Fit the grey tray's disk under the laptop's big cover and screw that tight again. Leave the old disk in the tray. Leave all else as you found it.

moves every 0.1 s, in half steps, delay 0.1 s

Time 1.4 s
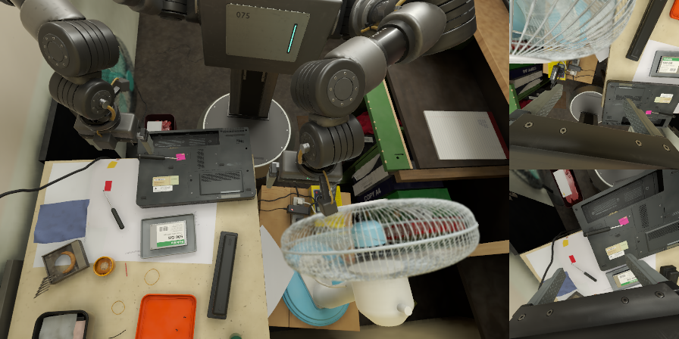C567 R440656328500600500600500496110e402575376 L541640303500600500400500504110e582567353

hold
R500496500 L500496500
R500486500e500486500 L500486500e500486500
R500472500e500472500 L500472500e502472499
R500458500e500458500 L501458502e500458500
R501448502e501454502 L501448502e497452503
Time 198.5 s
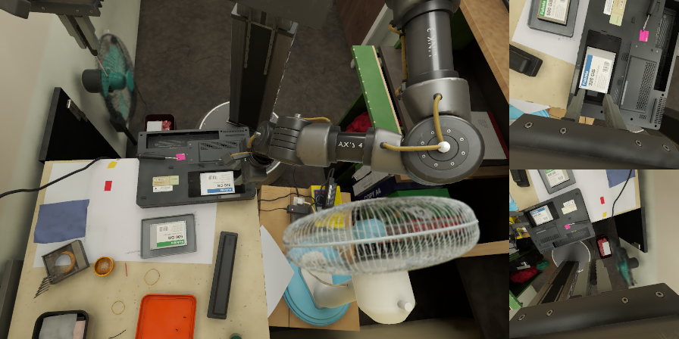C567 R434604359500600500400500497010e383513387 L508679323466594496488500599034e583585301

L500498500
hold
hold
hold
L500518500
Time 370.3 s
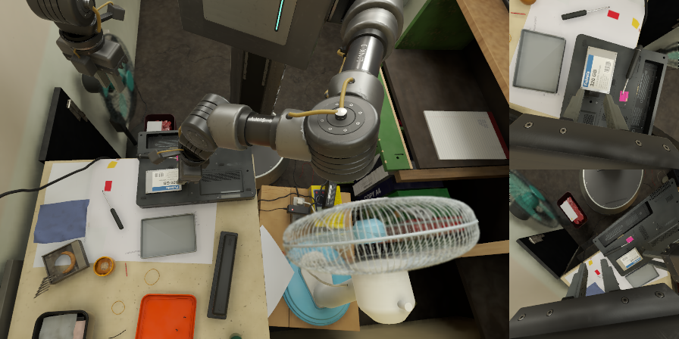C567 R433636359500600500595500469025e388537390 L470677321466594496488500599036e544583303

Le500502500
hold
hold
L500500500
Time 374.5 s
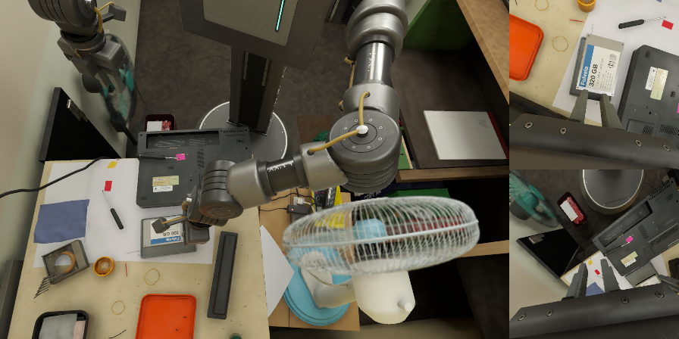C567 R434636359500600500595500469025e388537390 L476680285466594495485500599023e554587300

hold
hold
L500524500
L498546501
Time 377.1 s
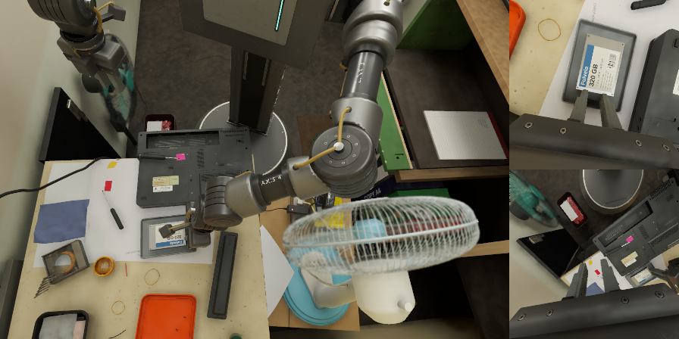C567 R434636359500600500595500469025e388537390 L476697285466594495485500599023e551598300

hold
L501500502
hold
hold
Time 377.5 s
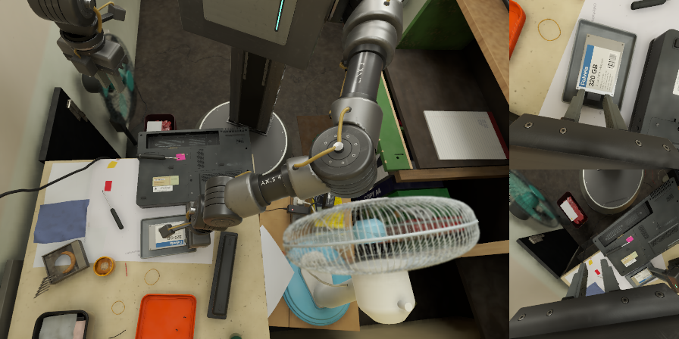C567 R434636359500600500595500469025e388537390 L476697285466594495485500599034e551598300

hold
L500478500
L500458500
L503444503
L509444509
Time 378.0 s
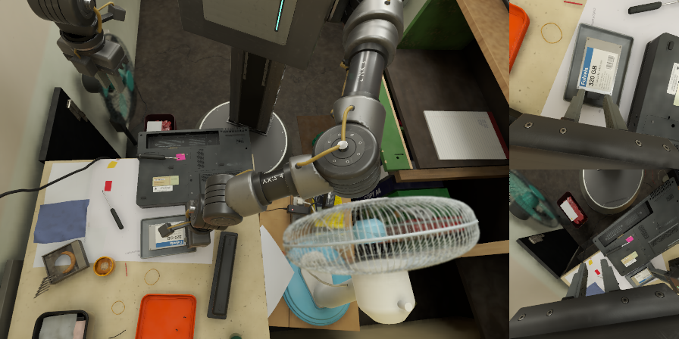C567 R434636359500600500595500469025e388537390 L476693285465594495485500599034e552596300

L517440519
L524444529e529452496
L526448532
L522456530
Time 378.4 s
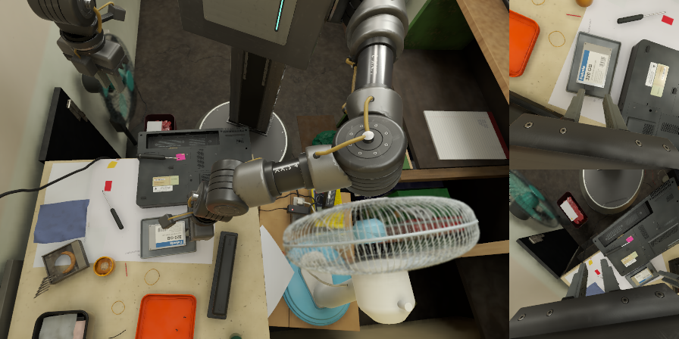C567 R434636359500600500595500469025e388537390 L479681288465594495485500599034e557587299

L515470519
L510484513
L505492506
hold
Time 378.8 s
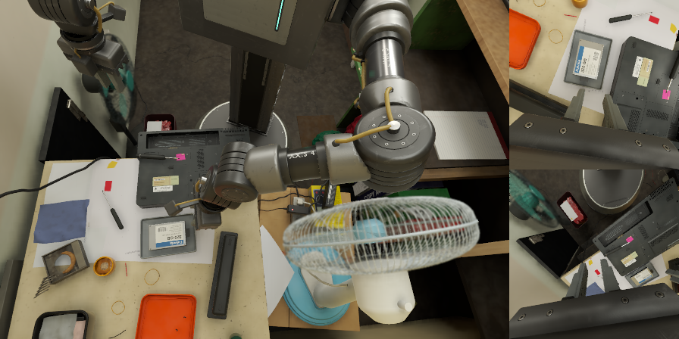C567 R434636359500600500595500469025e388537390 L482675293465594495485500599034e562582299

hold
hold
hold
hold
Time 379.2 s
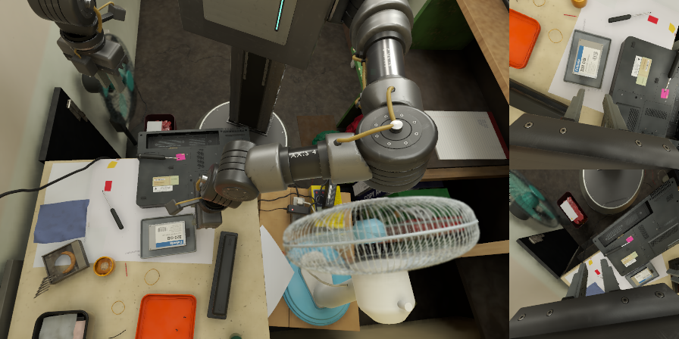C567 R434636359500600500595500469025e388537390 L482674293466594495485500599034e562581299

hold
hold
hold
hold
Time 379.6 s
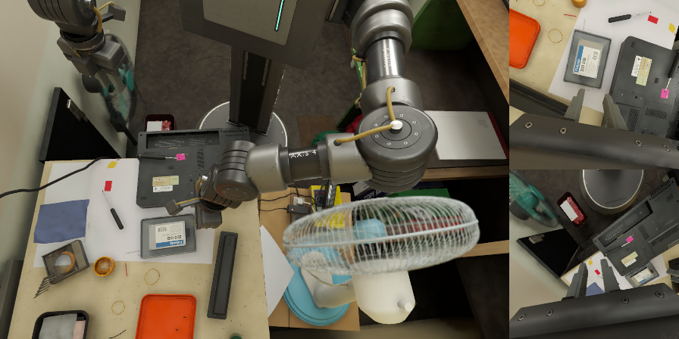C567 R434636359500600500595500469025e388537390 L482674293466594495485500599034e562581299

done
